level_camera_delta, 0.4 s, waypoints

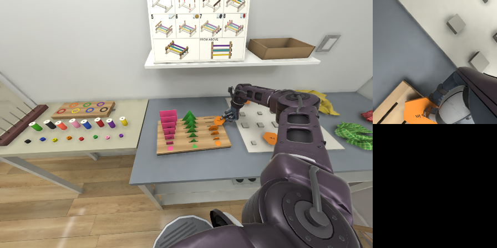R 215 515 517, -69 72 -9, 72 69 8, 0, tips 12 27 104, 18 39 104, 5 40 103, -8 34 49, -18 33 44. Base. Head -28 47. Camera 558, 0 73 68, 100 0 0

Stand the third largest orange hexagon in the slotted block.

R495476499500500500500t502517494i500499499m500497498r500501499l500501499 B500500500 E500500
